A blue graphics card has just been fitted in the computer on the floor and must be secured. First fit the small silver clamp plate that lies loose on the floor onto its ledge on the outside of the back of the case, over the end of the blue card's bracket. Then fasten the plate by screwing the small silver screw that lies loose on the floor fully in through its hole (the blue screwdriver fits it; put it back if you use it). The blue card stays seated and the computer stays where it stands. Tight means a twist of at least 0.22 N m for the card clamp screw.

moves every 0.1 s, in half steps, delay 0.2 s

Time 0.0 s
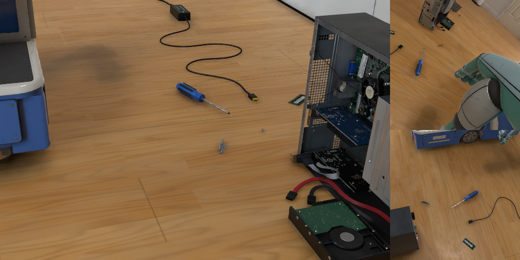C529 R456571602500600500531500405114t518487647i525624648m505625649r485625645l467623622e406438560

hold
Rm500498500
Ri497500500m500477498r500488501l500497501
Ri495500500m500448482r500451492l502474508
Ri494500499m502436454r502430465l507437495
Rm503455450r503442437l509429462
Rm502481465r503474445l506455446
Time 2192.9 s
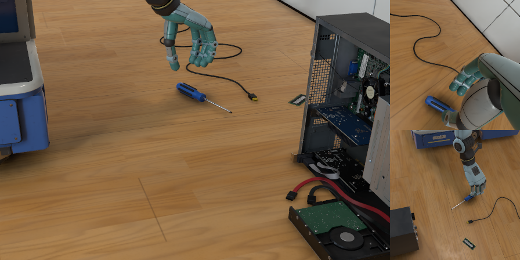C529 R497617559501600500576499565041t518527648i525585649m505585649r485586645l467588630e434462514

R477414472r500505500
R487450483500494504500
R492480490
hold
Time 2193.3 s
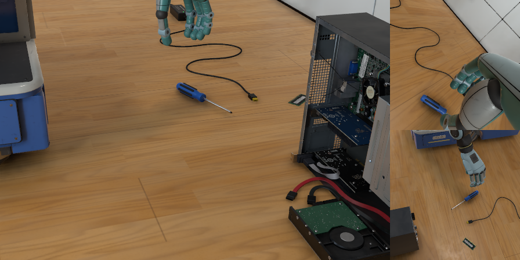C529 R494602554501600500572499569053t518520648i525591649m505592649r485592645l467594630e433447510

hold
hold
hold
hold
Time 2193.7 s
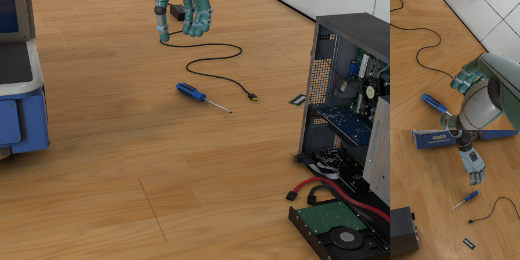C529 R493601554500600500572500570054t518520648i525591649m505592649r485592645l467594630e434445510

hold
hold
hold
hold
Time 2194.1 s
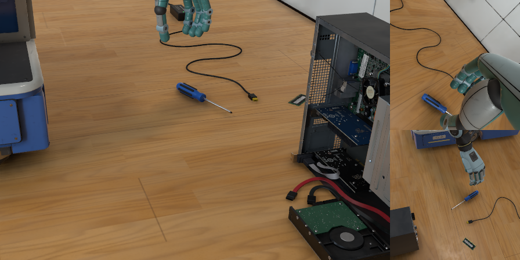C529 R493601554500600500572500570054t518520648i525591649m505592649r485592645l467594630e434445510

hold
hold
hold
hold
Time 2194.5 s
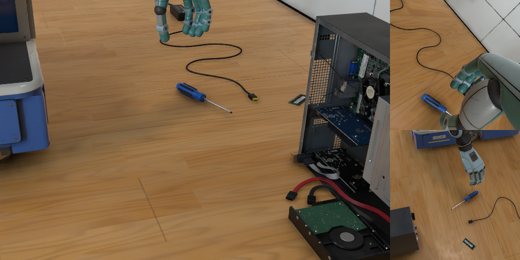C529 R493601554500600500572500570054t518520648i525591649m505592649r485592645l467594630e434445510

done
